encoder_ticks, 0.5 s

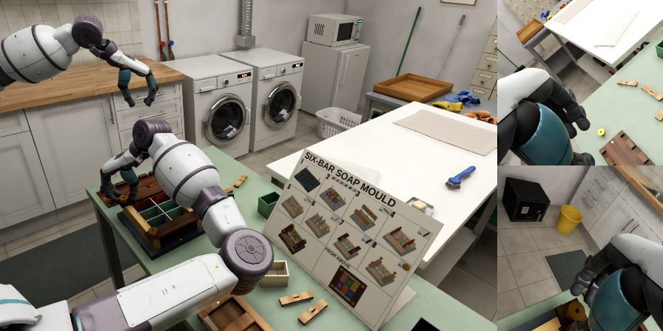R joints 118 22 -67 103 106 -79 -33, 608 135 92, 0 0 -100, -39 92 0, 34, tips 17 29 153, 34 84 155, 9 83 155. L joints 153 52 -86 90 98 -77 14, 804 242 325, 0 0 -100, -88 47 0, 31, tips 21 -32 153, 34 -83 155, 9 -83 154. Torso joints 261. Base. Camera 116 -646 728, 72 46 -52, 56 -83 4
3394,2302,1280,3221,3259,1147,1673,34,17,29,153,34,84,155,9,83,155,3786,2635,1069,3077,3164,1166,2210,31,21,-32,153,34,-83,155,9,-83,154,261,0,0,2048

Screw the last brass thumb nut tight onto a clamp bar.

3392,2309,1283,3227,3261,1145,1673,31,21,32,154,34,84,155,8,83,155,3786,2635,1069,3077,3164,1166,2210,31,21,-32,153,34,-83,155,9,-83,154,261,0,0,2048
